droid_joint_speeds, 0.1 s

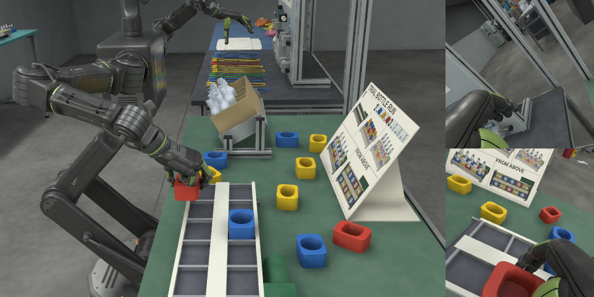R joints 75 124 -86 102 132 -55 -31, 241 -546 145, -1 32 -95, 100 1 -1, 53, tips 16 12 125, 23 81 126, 6 80 125, -10 43 56, -22 42 51. L joints 107 95 -66 133 71 -88 52, 371 413 338, 30 10 -95, -89 -32 -32, 96, tips 15 12 123, 21 -106 124, 4 -106 125, -13 -107 122, -28 -104 102. Torso joints 355. Base. Camera 365 -1531 654, -3 92 -39, 100 3 -2

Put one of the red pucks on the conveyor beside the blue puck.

[0.12, -0.56, -0.12, -1.07, 0.15, -0.34, -0.45, 0.60, 0.000, 0.000, 0.000, 0.000, 0.000, 0.000, 0.000, 0.000, 0.000, 0.000, 0.000, 0.000, 0.000, 0.000, 0.000, 0.00, 0.00, 0.00, 0.00, 0.00, 0.00, 0.00, 0.00, 0.000, 0.000, 0.000, 0.000, 0.000, 0.000, 0.000, 0.000, 0.000, 0.000, 0.000, 0.000, 0.000, 0.000, 0.000, 0.000, 0.000, 0.000, 0.00]
